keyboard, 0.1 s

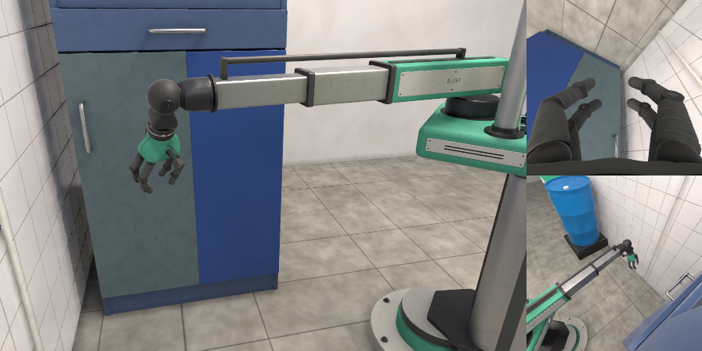R -262 422 936, -23 92 31, -71 6 -70, 46, tips 18 -34 147, 18 28 146, -18 28 146, -18 -28 146. Camera 1156, 0 40 92, 100 -1 0

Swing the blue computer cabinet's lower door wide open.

> a18 r3 w15 i1 e1 j1 x9 thumb 0 3 0 index 0 1 0 middle 0 1 0 ring 0 -1 0
